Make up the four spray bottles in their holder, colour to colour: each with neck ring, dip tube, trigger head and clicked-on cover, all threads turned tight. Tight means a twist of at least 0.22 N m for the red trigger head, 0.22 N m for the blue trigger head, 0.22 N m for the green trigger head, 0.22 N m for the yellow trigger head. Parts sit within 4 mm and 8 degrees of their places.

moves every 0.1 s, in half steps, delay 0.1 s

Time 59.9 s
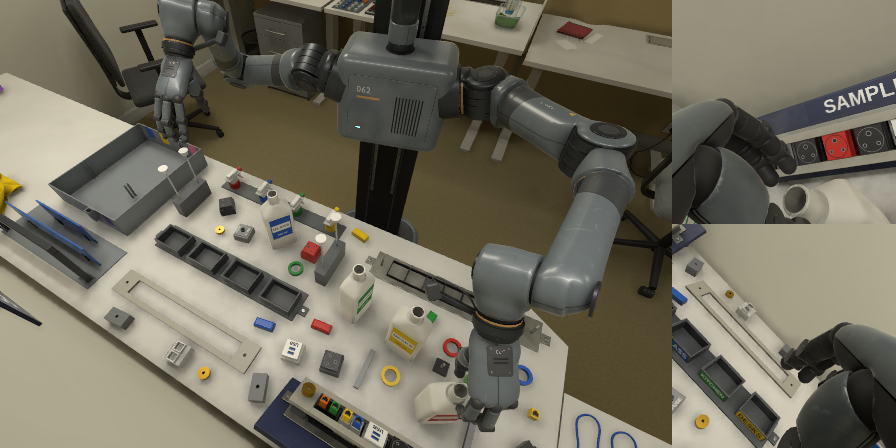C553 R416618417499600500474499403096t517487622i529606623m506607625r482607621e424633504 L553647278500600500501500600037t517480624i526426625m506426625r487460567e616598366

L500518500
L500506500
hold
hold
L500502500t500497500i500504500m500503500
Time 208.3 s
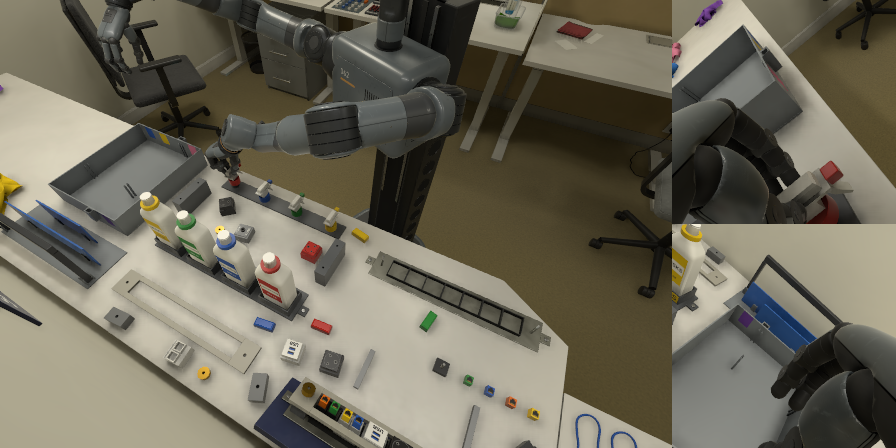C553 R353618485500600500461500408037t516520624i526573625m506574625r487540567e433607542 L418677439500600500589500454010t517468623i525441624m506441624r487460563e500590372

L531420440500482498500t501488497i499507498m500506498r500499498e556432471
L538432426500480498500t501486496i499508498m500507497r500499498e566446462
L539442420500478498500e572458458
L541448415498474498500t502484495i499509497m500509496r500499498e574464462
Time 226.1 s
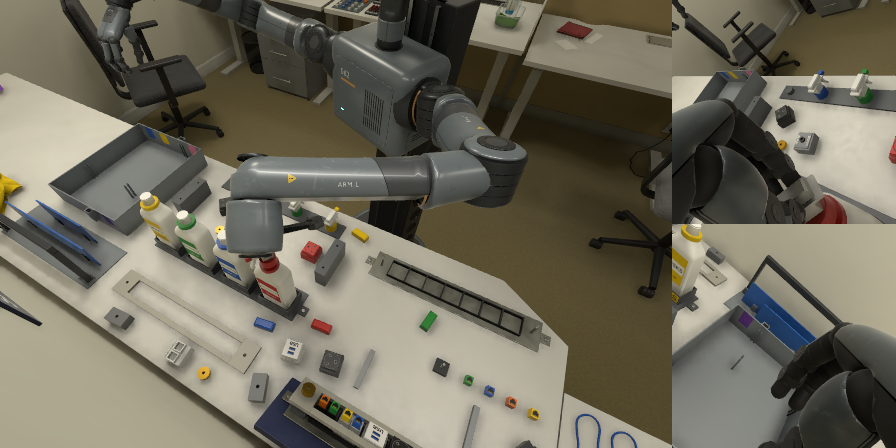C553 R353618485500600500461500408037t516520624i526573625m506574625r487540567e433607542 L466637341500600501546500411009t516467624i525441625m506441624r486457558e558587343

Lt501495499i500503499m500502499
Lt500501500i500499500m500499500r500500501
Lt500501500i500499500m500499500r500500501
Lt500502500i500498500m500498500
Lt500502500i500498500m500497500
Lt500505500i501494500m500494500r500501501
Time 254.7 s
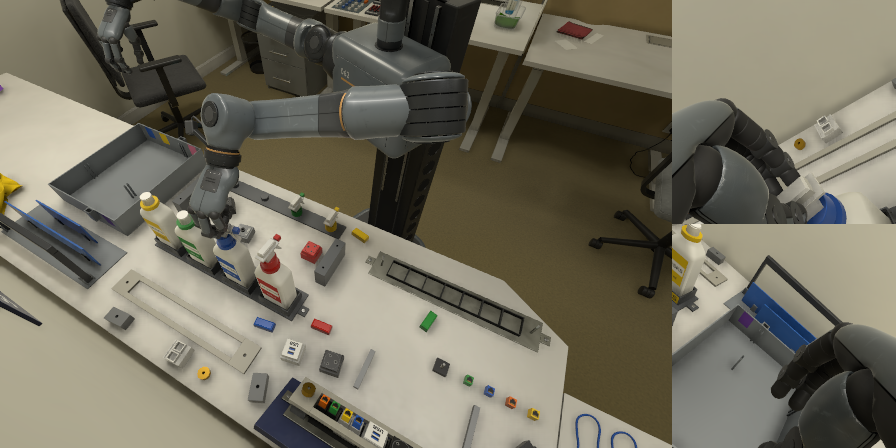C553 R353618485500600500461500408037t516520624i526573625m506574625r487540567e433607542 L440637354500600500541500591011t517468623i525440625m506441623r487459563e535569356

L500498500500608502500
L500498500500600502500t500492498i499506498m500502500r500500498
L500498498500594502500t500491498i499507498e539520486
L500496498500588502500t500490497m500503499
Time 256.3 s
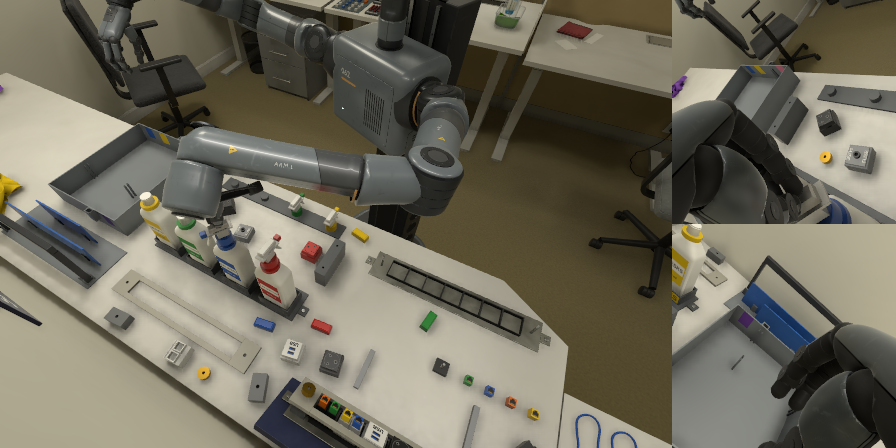C553 R354618485500600500461500408037t516520624i526573625m506574625r487540567e433607542 L440635355499600501552501415000t516460622i524448623m506445623r486458557e536594344

Li500499500r500501503
Lt501502500i500496500m500497500r500501503
Lt501508501i501490501m500492501r500501504
Lt501514502i501484502m500488501r500501505
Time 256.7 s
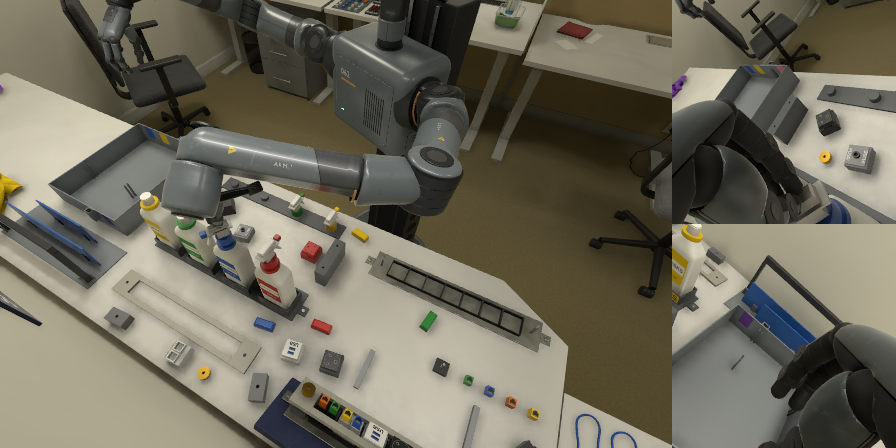C553 R354618485500600500461500408037t516520624i526573625m506574625r487540567e433607542 L440635355499600501552501415000t516460621i524447623m506443623r487459561e536594344

Lt501516502i501485502m500489501r500501505
Lt501517503
Lt500516502
Lt500515502
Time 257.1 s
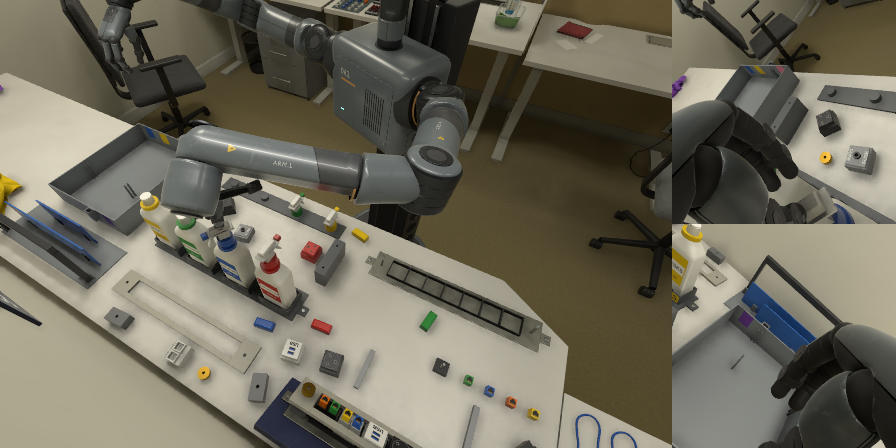C553 R354618486500600500461500408037t516520624i526573625m506574625r487540567e433607542 L439635355499600500552501415023t517470622i526431625m506431624r487460567e536594344

Lt500513502
Lt500512502
Lt500511502
L502512492
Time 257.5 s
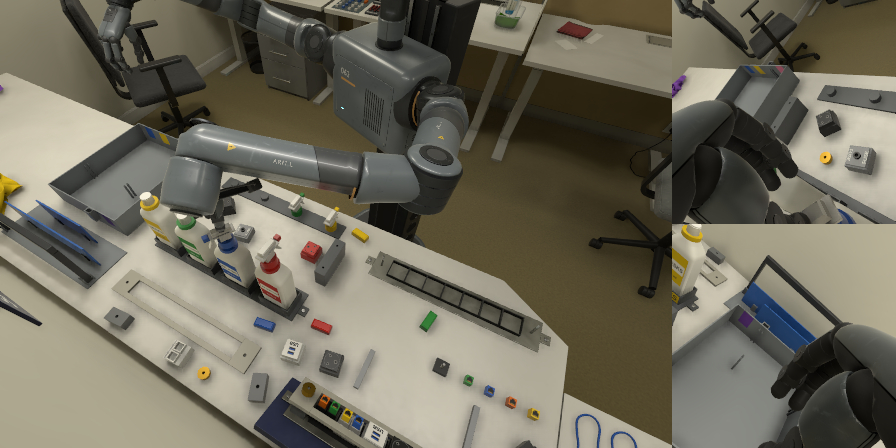C553 R354618486500600500461500408037t516520624i526573625m506574625r487540567e433607542 L439634355499600500552500415030t517477623i526430625m506431624r487460567e536594344

L502504492
L502502494500474498500t500506501
L500504496500438498500t500503501e558476491
L504504498502414500500t500501500
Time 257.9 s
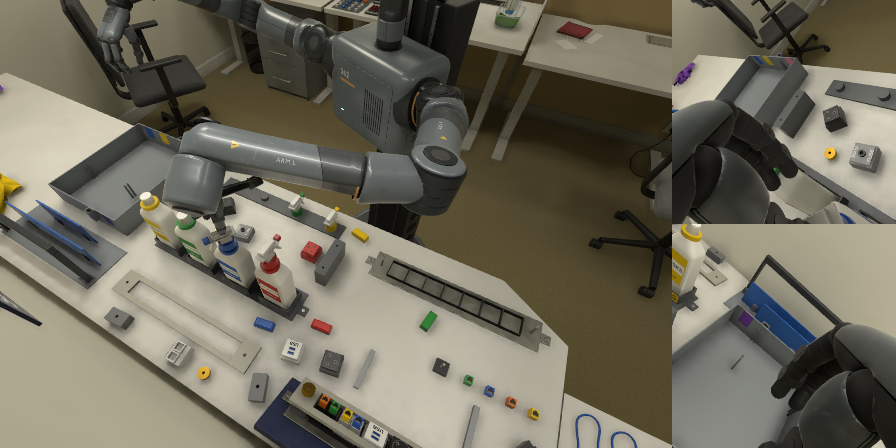C553 R353618485500600500461500408037t516520624i526573625m506574625r487540567e433607542 L439634354500600500563500422035t516482624i526430625m506431624r487460567e538593344

L506504500502406500500t501499500e570456500
L504504500502406500500t501498500
L500502500500408500500t500495499
L500502502500410500500t500494499e521464513
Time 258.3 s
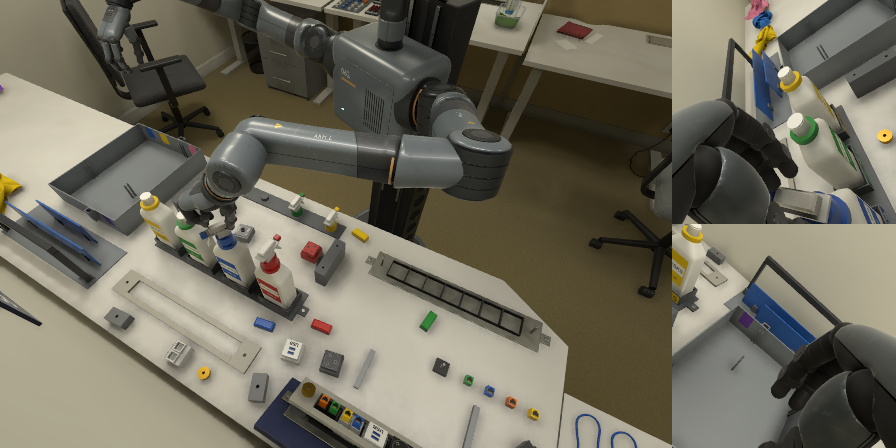C553 R354618485500600500461500408037t516520624i526573625m506574625r487540567e433607542 L440634354501600500598499480035t517481624i526430625m506430625r487460567e551585344

L500502502500410500500
L502502500500408500500
L502502500500402500500
L500502500500396500500e441476519
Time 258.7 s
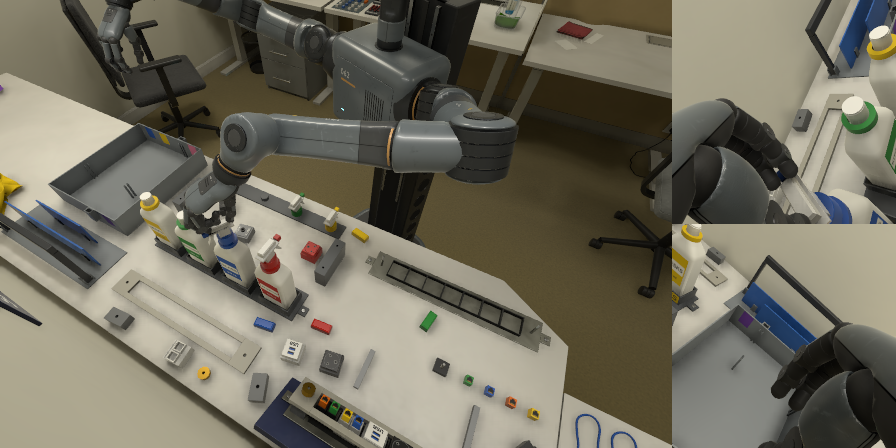C553 R354618485500600500461500408037t516520624i526573625m506574625r487540567e433607542 L440634354500600500588499547030t517477624i526430625m506430625r487460567e552579346

L498502500500392498500
L498502500500390498500e412478535
L500504500500390498500e406480543
L502502500500390496500e407482553
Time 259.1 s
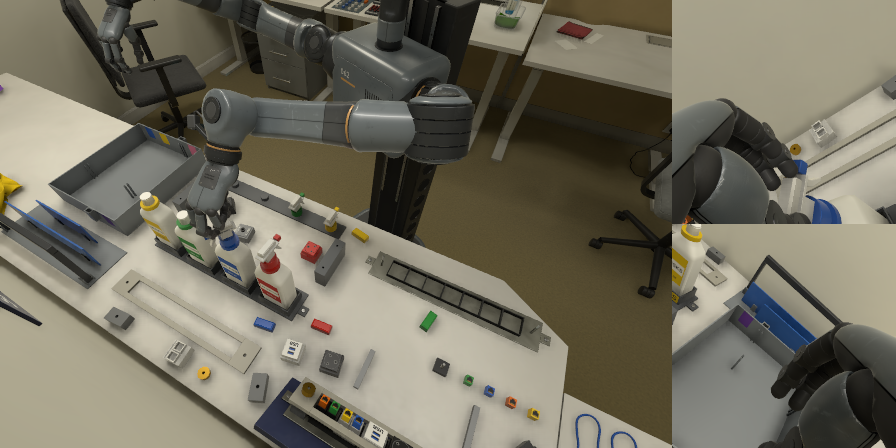C553 R353618485500600500461500408037t516520624i526573625m506574625r487540567e433607542 L440634354499600501527499596030t517476624i526430625m506430625r487460567e537574351

L502500500500396496500
L500502500500406496500e423496555
L500504500500434498500e447490545
L502504502500470498500
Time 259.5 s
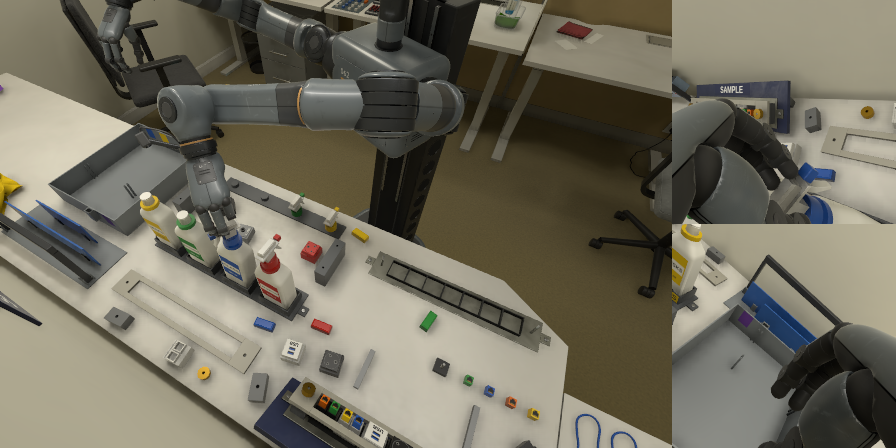C553 R353618485500600500461500408037t516520624i526573625m506574625r487540567e433607542 L439634354500600500456500590029t517476624i525432625m506430625r487460567e519572362

Li500498500
hold
Li500497500
Lm500501500
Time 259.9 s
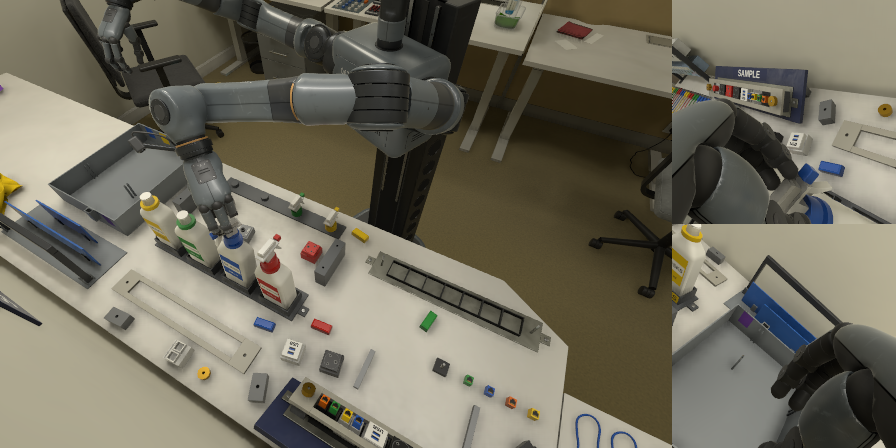C553 R354618485500600500461500408037t516520624i526573625m506574625r487540567e433607542 L440634354500600500449500586029t517476623i525432624m506430625r487460567e516571365

hold
L502504500500484500500i500497501e489492517
L502504498502458500500e468484544
L498504500502458500500i500497501e468488544
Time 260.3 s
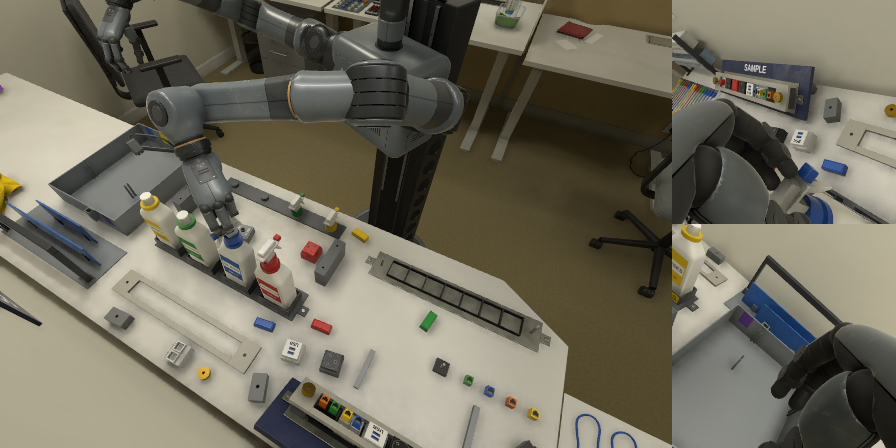C553 R354618485500600500461500408037t516520624i526573625m506574625r487540567e433607542 L440634354500600499442500581029t517476623i526431624m506430625r487460567e515571366

L498504502i500497501
hold
Lm500502500
hold
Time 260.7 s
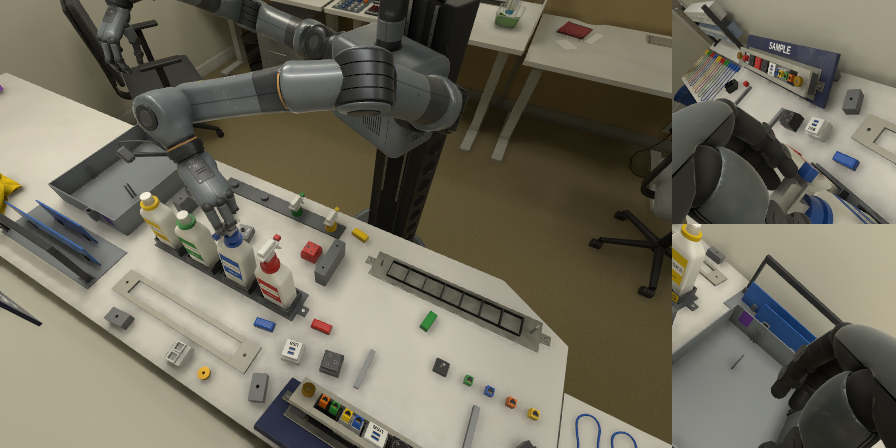C553 R353618485500600500461500408037t516520624i526573625m506574625r487540567e433607542 L440634354500600499431500572029t517476623i526431625m506430625r487460567e512569372

hold
L498504500502494500500m500502499
L500506500502468498500e474498532
L500506498502446500500e459502548
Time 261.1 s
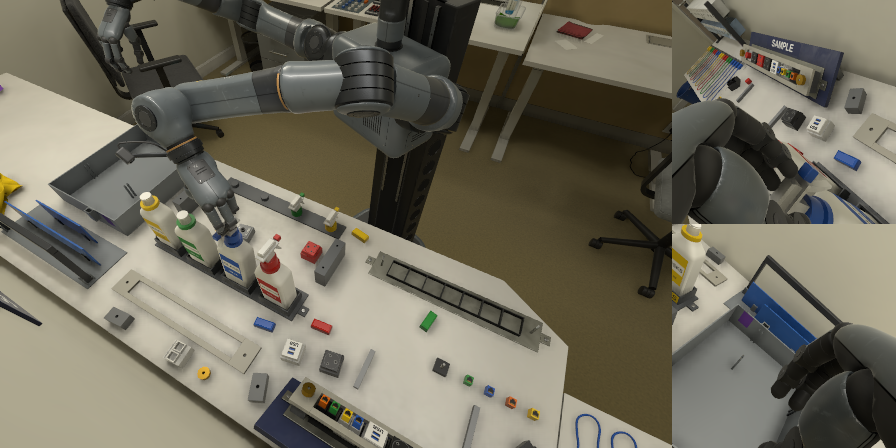C553 R353618485500600500461500408037t516520624i526573625m506574625r487540567e433607542 L440634354500600500427500568029t517476623i526431625m506431625r487460567e511569372

L498504502500460500500
L498504500502484500500i500497500
hold
hold
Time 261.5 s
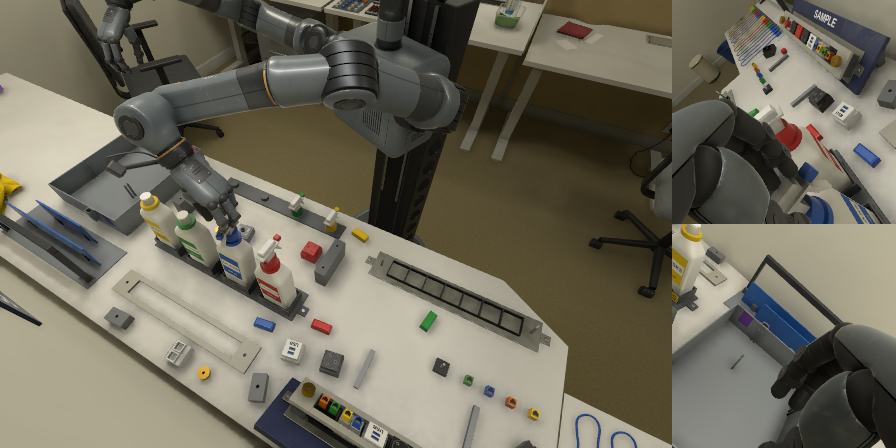C553 R353618485500600500461500408037t516520624i526573625m506574625r487540567e433607542 L440634354500600500413500549029t517476623i526430625m506431624r487460567e506570379

Lm500501500
L500502502500502500500i500501500m500499500
Li500502500
Li500502500
